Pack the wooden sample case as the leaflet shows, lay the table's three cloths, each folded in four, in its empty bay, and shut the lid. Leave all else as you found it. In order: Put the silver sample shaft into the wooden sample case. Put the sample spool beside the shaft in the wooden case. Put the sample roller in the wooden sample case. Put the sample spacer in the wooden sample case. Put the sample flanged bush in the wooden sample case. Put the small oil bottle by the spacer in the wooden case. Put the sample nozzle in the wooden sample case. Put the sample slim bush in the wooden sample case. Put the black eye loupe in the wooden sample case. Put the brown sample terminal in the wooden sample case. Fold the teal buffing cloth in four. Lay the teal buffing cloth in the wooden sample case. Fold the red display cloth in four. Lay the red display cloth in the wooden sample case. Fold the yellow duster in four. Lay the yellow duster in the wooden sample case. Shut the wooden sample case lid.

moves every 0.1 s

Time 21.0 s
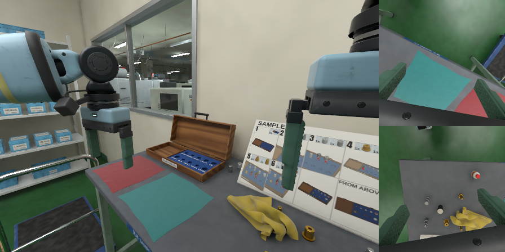C514 R542529283500600500412500548110e591505233 L453546340500600501412500548110e393507294 E528514

hold
E490504
E466513
E433525
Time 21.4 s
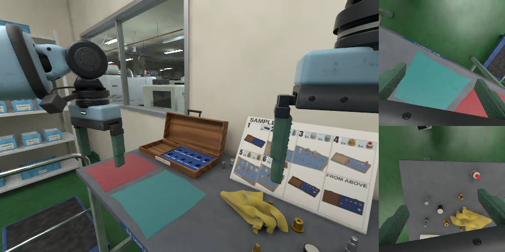C515 R537528285500600500409500542110e590505240 L445545336500600501409500542110e388506286 E524515

E401537
E381544
E378545
E394539
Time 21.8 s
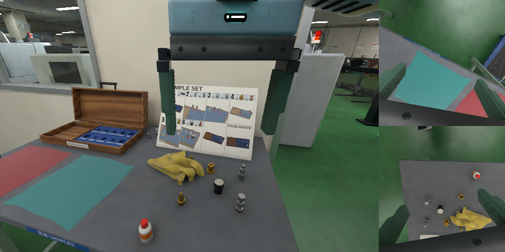C526 R506524296500600500400500495110e574501280 L401541299500600501400500495110e374502228 E496526

E425528
hold
hold
hold
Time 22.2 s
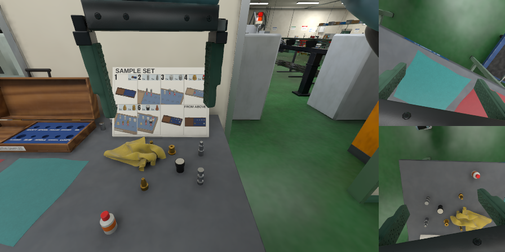C530 R493522296500600500403500475110e563499294 L389539278499600501403500475110e376500203 E485530

hold
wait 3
E508502
E532508
E561516
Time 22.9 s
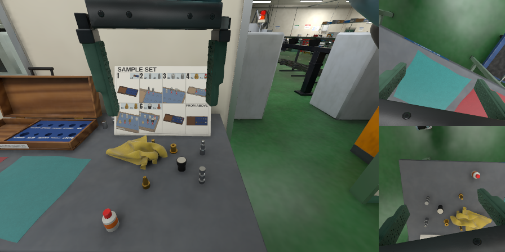C530 R495522297500600500402500479110e565499292 L391539282499600501402500479110e375500208 E487531

E582522
E582522
E559516
hold
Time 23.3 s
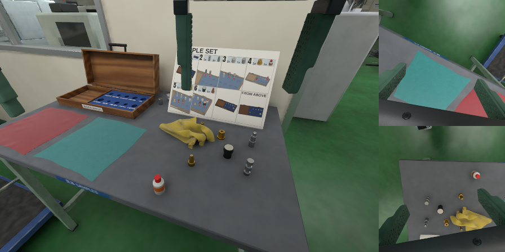C535 R517520295500600500401500511110e582497268 L414537314500600501401500511110e375498249 E506536

hold
hold
hold
hold
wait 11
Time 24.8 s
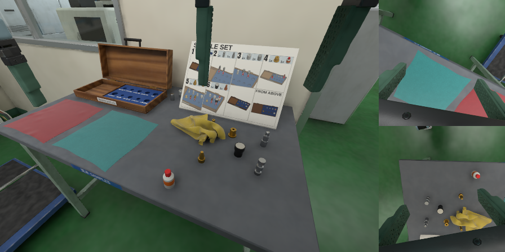C536 R520520294500600500401500515110e583497265 L418537318500600501401500515110e376498255 E508536

R503503503
R506506507501501500493
R510511513501502500500
R514515517502503499486
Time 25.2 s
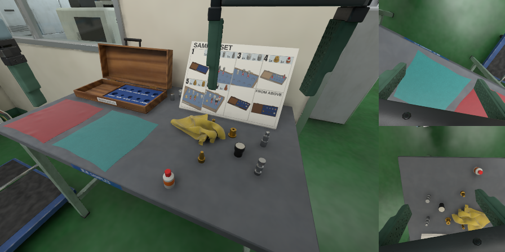C536 R523522297500600501401500517103e585499265 L418537318500600501401500515110e377498255 E508536

R518519522502504499500
R521523526503504499492
R523525529503505499500
R524526529503505499492
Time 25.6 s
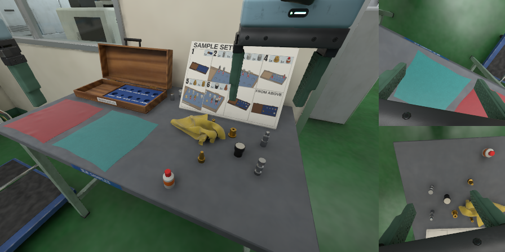C536 R533533309502600505403501524081e591505267 L418537318500600501401500515110e376498255 E508536

R524526529503505499500e513513502
R524526530503504499492e512511500
R525526530504505499500e510514503
R524526530504505499492e509516504
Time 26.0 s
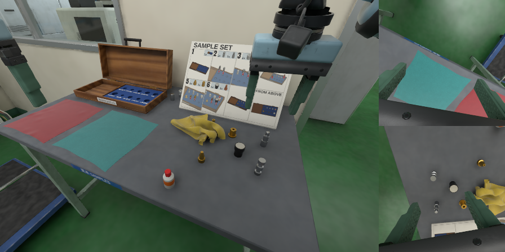C536 R543545322504600509405501531065e596511268 L418537318500600501401500515110e376498255 E508536

R524526530503505499500e507515504
R524526529503504499493
R524526528503504499500
R523524527503505499495
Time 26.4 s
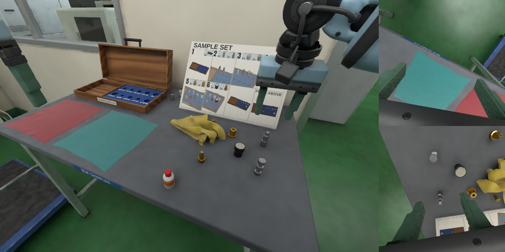C536 R554556334505599513407500537052e598517270 L418537318500600501401500515110e376498255 E508536

R519520523503504499500
R515517519503503499500
R511512514502502499500
R508508509
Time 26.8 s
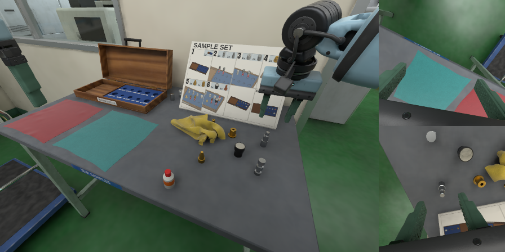C536 R560562342507599515409500541052e599522272 L418537318500600501401500515110e376498255 E508536

R504504504501501500500
R501501501501501500497
R500500500500500500500
hold
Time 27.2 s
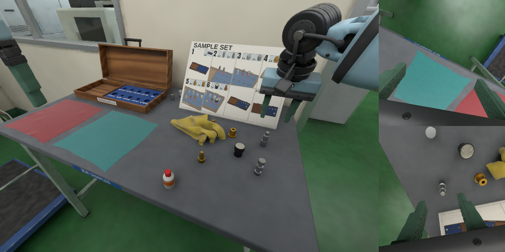C536 R560563343507598516409500541049e599522272 L418537318500600501401500515110e376498255 E508536

hold
hold
R500502502
R501506504500500500497
R503511506
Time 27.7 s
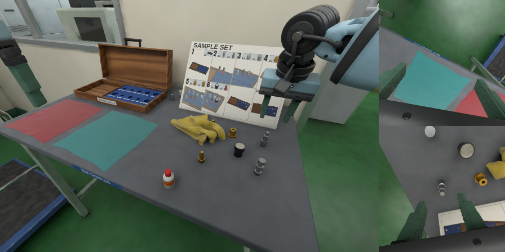C536 R560564343507598516409500541046e599523272 L418537318500600501401500515110e376498255 E508536

R504514507500500500497
R506518510
R506522512500500500497
R506525511
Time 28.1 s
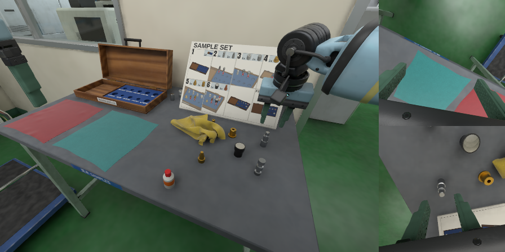C536 R563572348507599515409500541040e598527274 L418537318500600501401500515110e376498255 E508536

R505525509
R503526506
R501526503
R500523501
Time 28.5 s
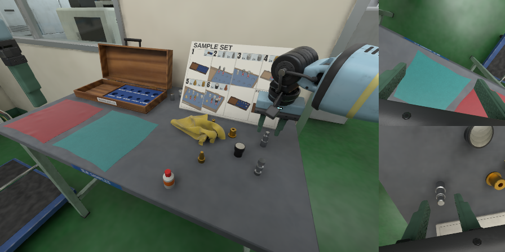C536 R564583350507599515409500541040e598533275 L418537318500600501401500515110e376498255 E508536

R501519501
R501513500
R500509500
hold
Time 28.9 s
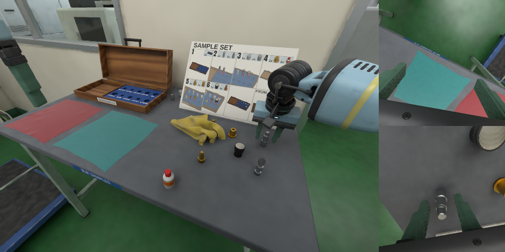C536 R564589350507599515409500541040e598536276 L418537318500600501401500515110e376498255 E508536

hold
hold
R500500500501500500494
hold
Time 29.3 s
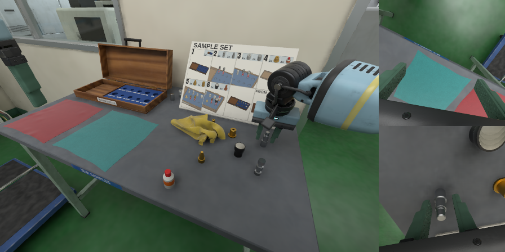C536 R564589351507598516409500541034e598536275 L418537318500600501401500515110e376498255 E508536

R500500500500500500494
hold
R500500500500500500494
hold
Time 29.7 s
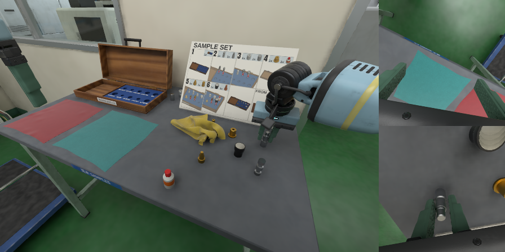C536 R564589351507598516409500541022e598536275 L418537318500600501401500515110e376498255 E508536

R500500499500500500494
hold
R500500500500500500494
hold
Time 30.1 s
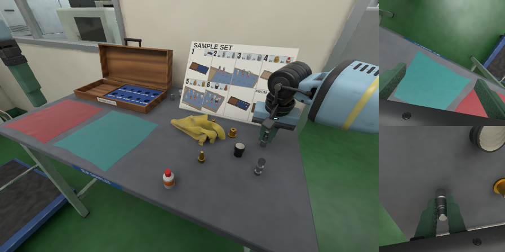C536 R564589350507598516409500541016e599536275 L418537318500600501401500515110e376498255 E508536

hold
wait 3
R500495500e499495500
R500490500e499491499
R500482500
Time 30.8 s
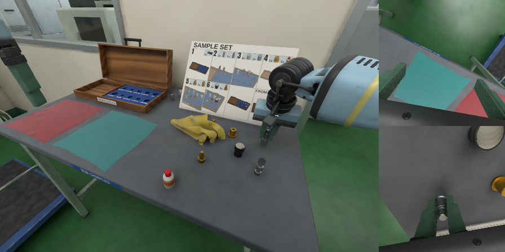C536 R564586350507598516409500541016e598534275 L418537318500600501401500515110e376498255 E508536

R500477500
R498470499
R497467497
R492468493500498500500
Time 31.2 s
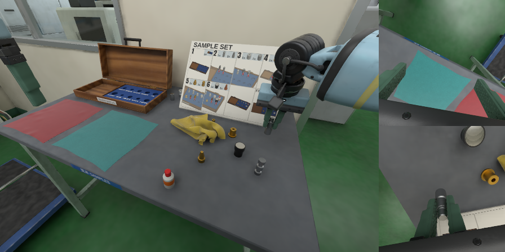C536 R563573349507598516409500541016e597528274 L418537318500600501401500515110e377498254 E508536

R486473487499495500500
R481481482499493500500
R478486479500492500500
R478490479500492500500
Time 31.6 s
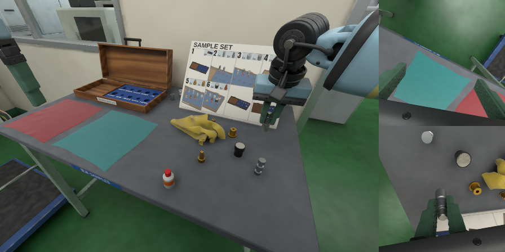C536 R555566341506598517405500531016e598524273 L418537318500600501401500515110e376498255 E508536

R481492482500493500500
R487495487499495500500
R491497492
R495499496500499500500
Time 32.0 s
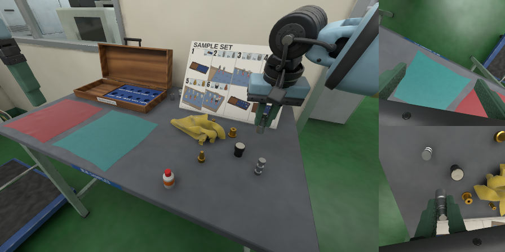C536 R550564337505599516403500525016e598522272 L418537318500600501401500515110e376498255 E508536

hold
hold
hold
E508502
E531509
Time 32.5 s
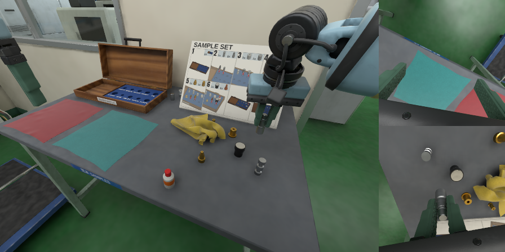C536 R550564336505598517403500526016e598522271 L418537319500600501401500516110e377498255 E509536

E565519
E598529
E621536
E627538
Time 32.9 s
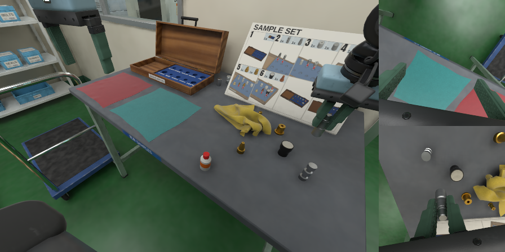C542 R584562314510598514418500557016e607520236 L454534342500600501413500548110e393496296 E528542

E617535
E591527
E555516
hold
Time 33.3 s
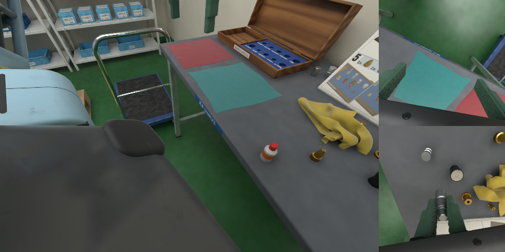C549 R610559275515598509447500585016e601517194 L502532352500600501439500579110e428493335 E552549

R500499500
hold
hold
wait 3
B501501500
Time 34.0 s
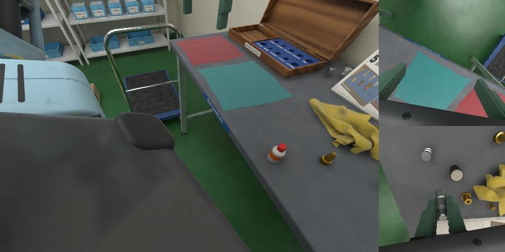C550 R613559269515598508452500588016e599517189 L509532352500600501444500583110e434493339 E555550

B502504500
B504507500
B505509500
B507512500
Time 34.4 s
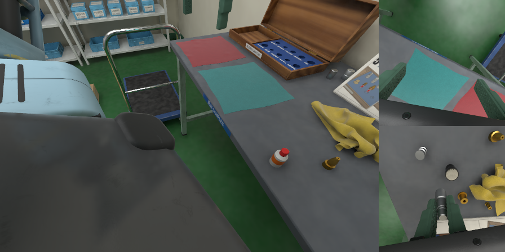C550 R612559269515598508452500588016e599517188 L509532352500600501444500583110e434493338 E555550

B508514500
B510517500
B511519500
B512521500
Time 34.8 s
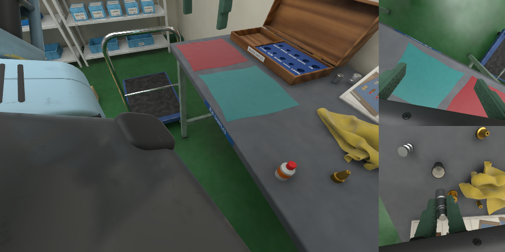C550 R613559269515598508452500588016e599517188 L509532352500600501444500583110e434493337 E555550

B513523500
B515526500
B516528500
B517530500
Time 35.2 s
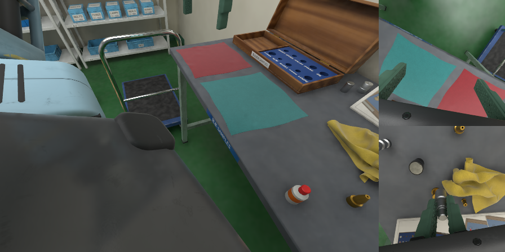C550 R613559269515598508452500588016e599517189 L509532352500600501444500583110e434493339 E555550

B518531500
B519533500
B520534500
B520536500
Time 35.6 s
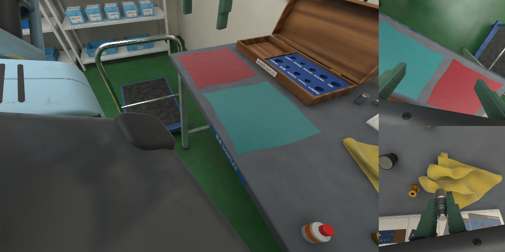C550 R613559269515598508452500588016e599517187 L509532352500600501444500583110e435493336 E555550

B521537500
B522538499
B522539499
B523539500
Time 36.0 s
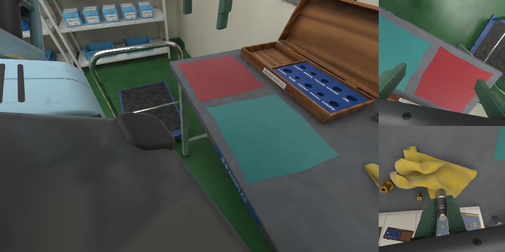C550 R612559269515598508452500588016e599517187 L509532352500600501444500583110e434493336 E555550

B523540500
B523540500
B523541500
B523541500
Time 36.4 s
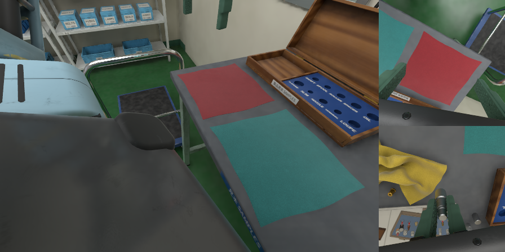C550 R613559269515598508452500588016e599517187 L509532352500600501444500583110e435493336 E555550

B523541500
B523540500
B523539500
B523539500
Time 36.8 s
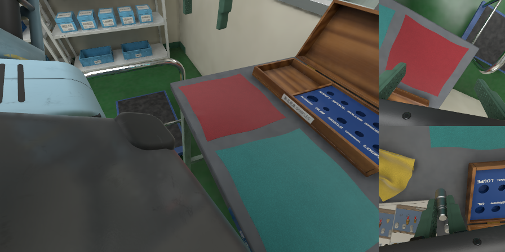C550 R613559269515598508452500588016e599517189 L509532352500600501444500583110e434493339 E555550

B522538500
B521537500
B521536500
B520535500
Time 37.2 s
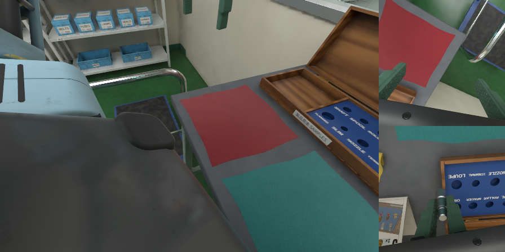C550 R613559269515598508452500588016e599517189 L509532352500600501444500583110e434493339 E555550

B519533500
B518532500
B517530500
B516528500
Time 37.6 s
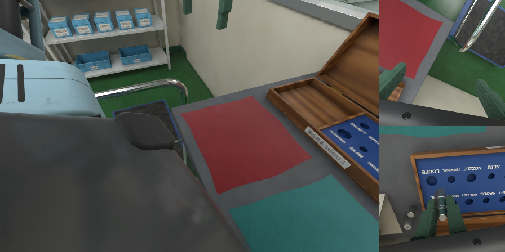C550 R613559269515598508452501588016e599517187 L509532352500600501444500583110e435493337 E555550

B515526500
B514524500
B513522500
B512520500
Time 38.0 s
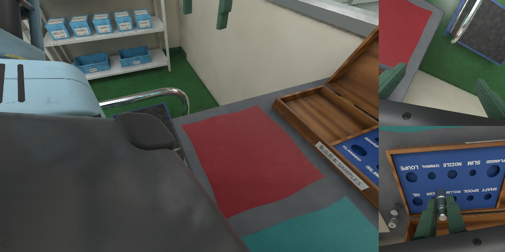C550 R613559269515598508452501588016e599517189 L509532352500600501444500583110e434493338 E555550

B510518499
B508515499
B507512500
B506510501
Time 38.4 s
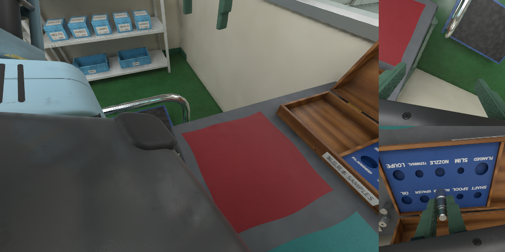C550 R613559269516598508452501588016e599517188 L509532352500600501444500583110e435493338 E555550

B505508500
B503505500
hold
hold
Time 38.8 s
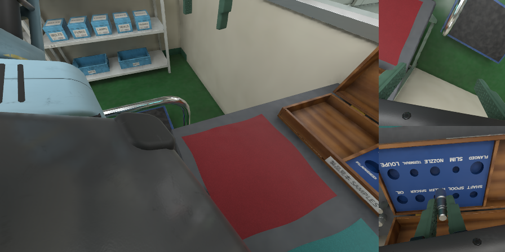C550 R613559269515598508452501588016e599517189 L509532352500600501444500583110e434493338 E555550

hold
hold
hold
E495499
